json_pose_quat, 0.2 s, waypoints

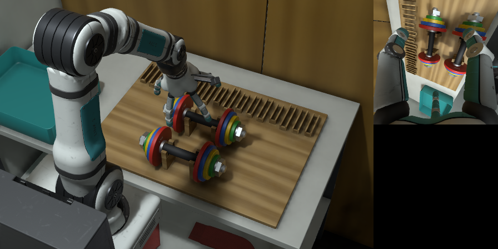R 510 -1 271, 36 0 -93, -66 71 -25, 158, tips 0 -90 147, 86 -28 147, 53 73 147, -53 73 147, -85 -28 146. Base. Camera -482 -537 1354, 60 33 -73, 45 -89 -3
{"arm": {"position": [0.510, -0.001, 0.271], "rotation": [0.167, -0.377, 0.908, -0.069], "gripper": 0.158, "thumb": [0.000, -0.090, 0.147], "index": [0.086, -0.028, 0.147], "middle": [0.053, 0.073, 0.147], "ring": [-0.053, 0.073, 0.147], "little": [-0.085, -0.028, 0.146]}, "base": [0.000, 0.000, 0.000]}

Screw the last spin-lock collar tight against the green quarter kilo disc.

{"done": true}
